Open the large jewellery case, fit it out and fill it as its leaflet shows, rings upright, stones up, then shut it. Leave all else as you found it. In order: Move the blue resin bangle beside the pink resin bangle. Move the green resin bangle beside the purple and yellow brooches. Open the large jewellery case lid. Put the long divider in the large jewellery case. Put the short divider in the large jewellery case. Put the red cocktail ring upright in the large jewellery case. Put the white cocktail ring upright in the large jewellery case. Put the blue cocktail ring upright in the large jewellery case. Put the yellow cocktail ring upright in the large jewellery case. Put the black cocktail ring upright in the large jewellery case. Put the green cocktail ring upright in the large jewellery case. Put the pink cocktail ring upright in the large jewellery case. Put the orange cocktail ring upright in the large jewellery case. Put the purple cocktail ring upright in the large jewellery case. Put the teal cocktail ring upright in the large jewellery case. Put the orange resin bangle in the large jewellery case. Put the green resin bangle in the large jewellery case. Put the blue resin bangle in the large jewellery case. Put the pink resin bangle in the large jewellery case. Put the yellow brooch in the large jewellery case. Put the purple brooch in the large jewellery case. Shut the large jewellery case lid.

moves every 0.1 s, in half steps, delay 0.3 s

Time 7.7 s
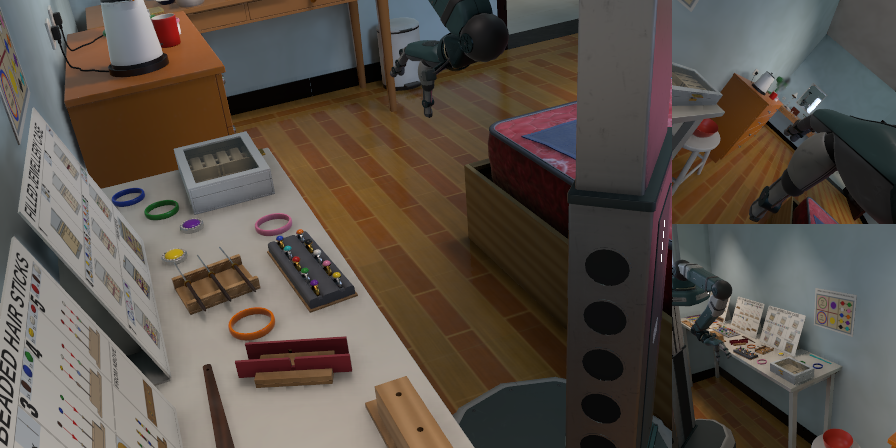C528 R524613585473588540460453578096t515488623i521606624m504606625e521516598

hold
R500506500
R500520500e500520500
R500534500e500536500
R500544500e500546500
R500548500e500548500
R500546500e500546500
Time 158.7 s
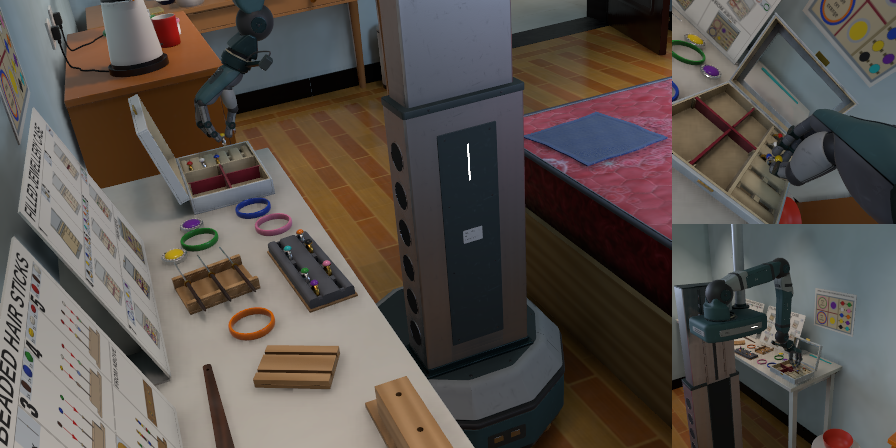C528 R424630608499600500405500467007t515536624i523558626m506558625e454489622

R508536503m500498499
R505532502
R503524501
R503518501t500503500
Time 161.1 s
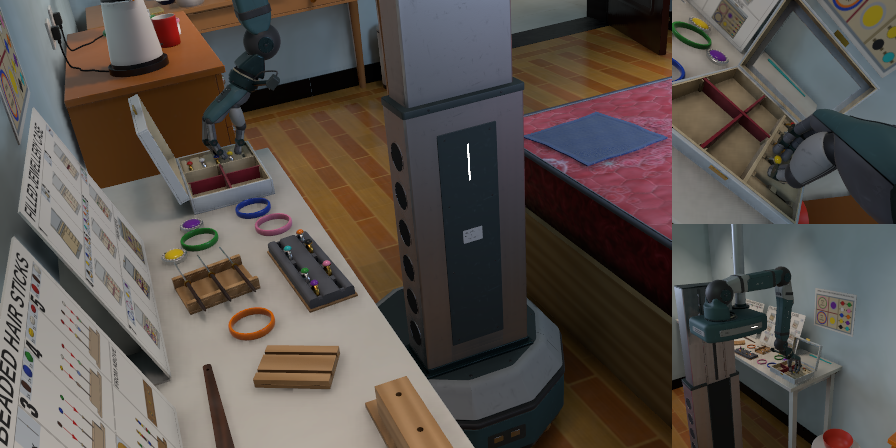C528 R426640609500600500405500467015t515531625i524561625m506562625e452500622

R500460500
R500474500
R500488500
hold
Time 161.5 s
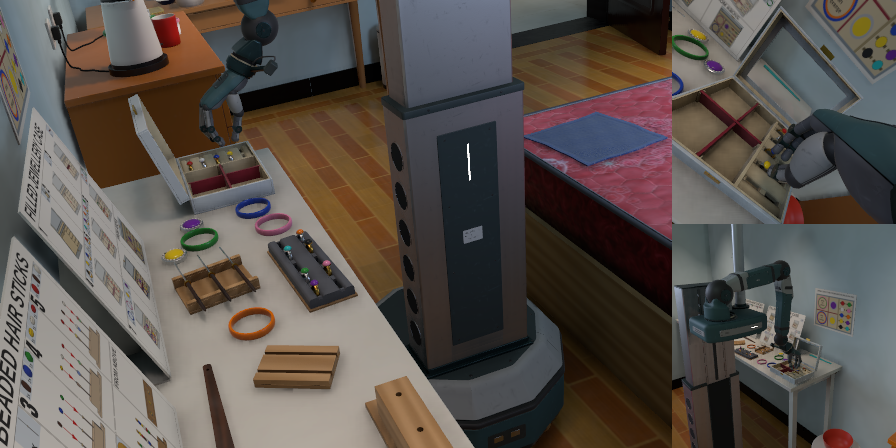C528 R426632609499600500405499467015t515531625i524561625m506562625e453492622

hold
hold
R517502495499498498500i500501500m500501500
R534504489499496498500
R547506483500492500500
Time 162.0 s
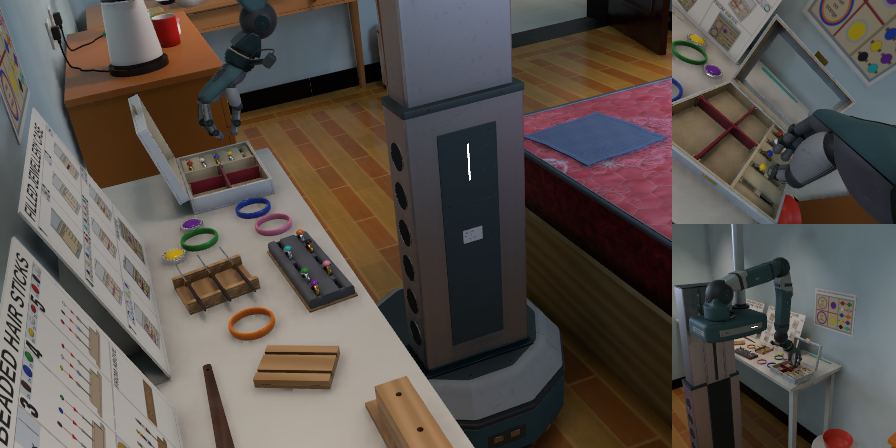C528 R426629609499600500405500467015t515531625i524561625m506562625e454489622

R555506480500490500500
R547506483500490500500
R534504489500494500500
R519502493
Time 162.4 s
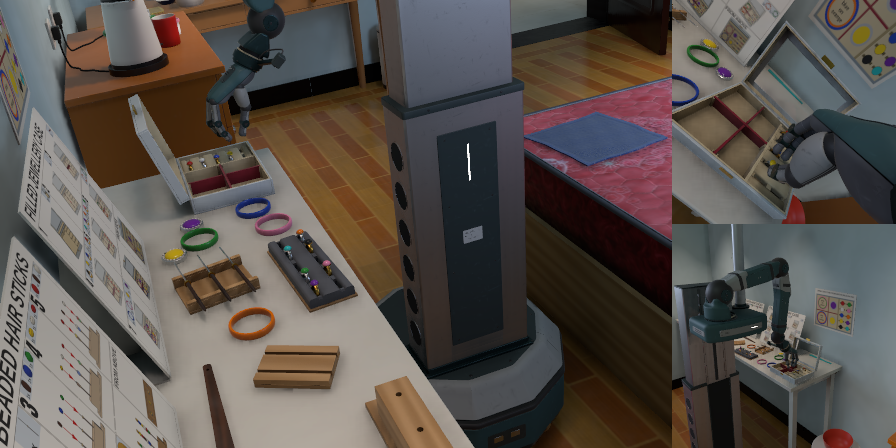C528 R432630607500600500407500464016t515531625i524562625m506563625e455489619

hold
hold
hold
B498500500
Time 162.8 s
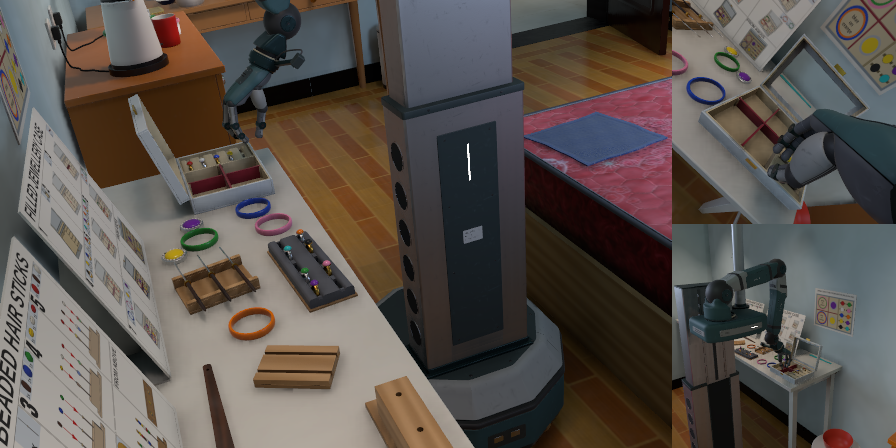C528 R440631604500600500408500460016t515531625i524562625m506563625e456491615

B491500500
B481500500
B472500500
B463500499
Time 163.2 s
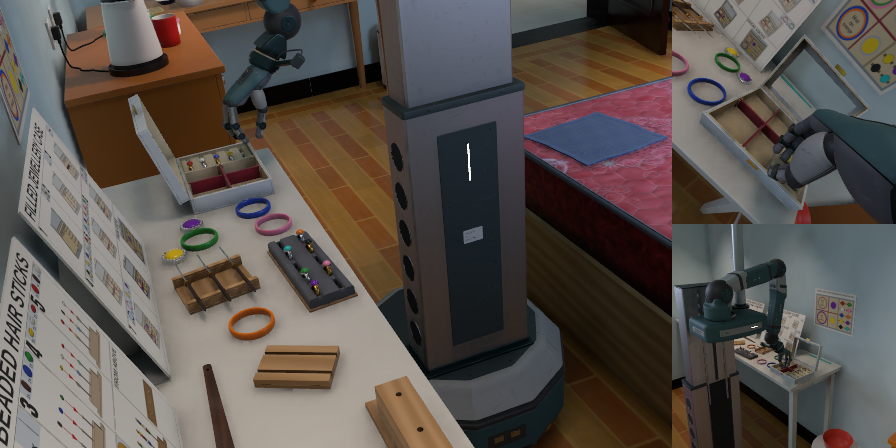C528 R440631604500600500408500460016t515531625i524562625m506563625e456491615

B455500499
B448500499
B441500499
B436500499
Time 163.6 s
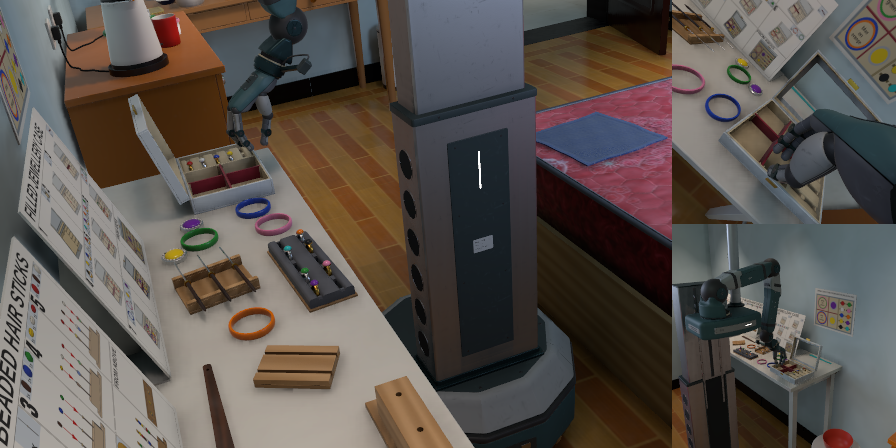C528 R444631591500600500408500460016t515531625i524562625m506563625e460491604

B433500499
B432500499
B431500499
B432500499
